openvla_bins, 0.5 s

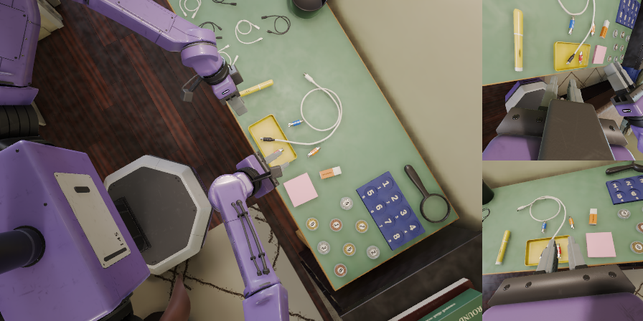R 99 2 881, 62 -34 70, 54 84 -7, 23. L -4 -143 893, 42 47 78, 28 75 -60, 22. Camera 998, -1 -7 -100

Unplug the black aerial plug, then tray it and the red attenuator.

done
